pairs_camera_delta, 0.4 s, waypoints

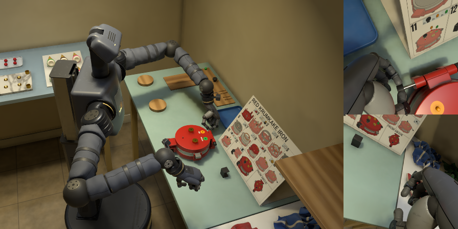R 69 281 1374, -4 75 66, 99 -6 13, 12, tips 18 28 107, 17 66 108, 7 43 74, -10 40 66, -21 39 59. L 183 76 1814, -41 91 7, -79 -32 -52, 4, tips 18 -33 106, 18 -59 108, 6 -45 62, -10 -43 56, -22 -42 51. Base. Camera 1295, 4 -75 -66

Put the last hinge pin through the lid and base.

R: position x=+0 y=+0 z=+0 grip=+1 thumb thumb_x=+0 thumb_y=-1 thumb_z=+0 index index_x=+1 index_y=+1 index_z=+0 middle middle_x=+0 middle_y=+0 middle_z=-1 ring ring_x=+0 ring_y=+0 ring_z=+0 little little_x=+0 little_y=+0 little_z=-1 | L: position x=+1 y=+4 z=-5 grip=-4 thumb thumb_x=+0 thumb_y=-6 thumb_z=-3 index index_x=+2 index_y=+8 index_z=-4 middle middle_x=+0 middle_y=+1 middle_z=+1 ring ring_x=+0 ring_y=+0 ring_z=+0 little little_x=+1 little_y=+1 little_z=+1
